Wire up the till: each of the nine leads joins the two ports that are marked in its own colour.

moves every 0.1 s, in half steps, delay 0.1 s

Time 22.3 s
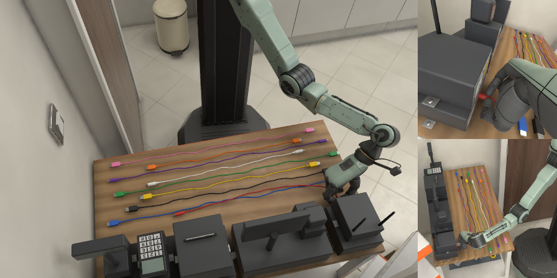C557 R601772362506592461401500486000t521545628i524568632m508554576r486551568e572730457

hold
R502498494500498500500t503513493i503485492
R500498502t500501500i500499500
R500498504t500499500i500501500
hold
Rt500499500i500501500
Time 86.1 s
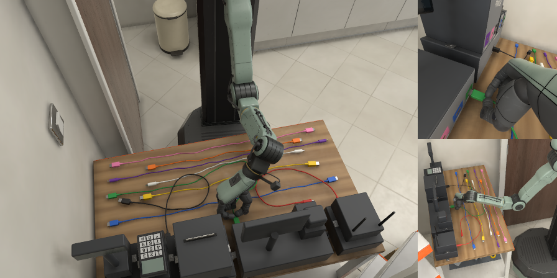C557 R515773351508592461402500481000t521546629i525564631m508553580r487550571e528752462

Rt504520487i505478484
hold
Rt505521486i505477483m500500499
hold
Rt505522486r500501499
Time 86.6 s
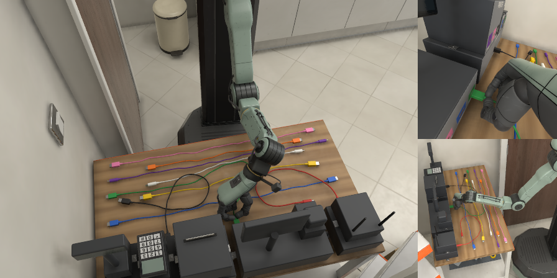C557 R515773349508592461402500481000t521546628i525564631m508553579r486550570e528751461

R506498488t504516490i504483489m500500502r500500502
R500498498t502508496i501493495m499501505r500499506
R500500500t501497500i499505499m500497507r500497508
Rt501492500i499510499m500499509r500498508
R500498500t502490501i499512500m500500506
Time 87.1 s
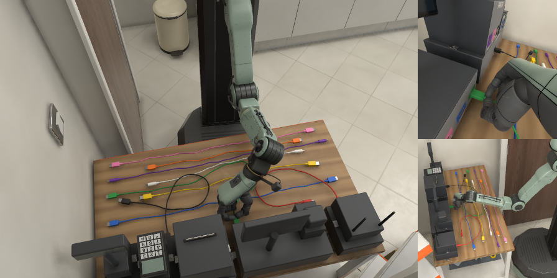C557 R515773349508591460402500481000t521546628i525565630m508553583r487549575e528752462

R498500500t501493500m500500503
Rt500498500i500502500m500500501
R498498504t500499500i499500500
R501482520
R503464536500498500500t500499500
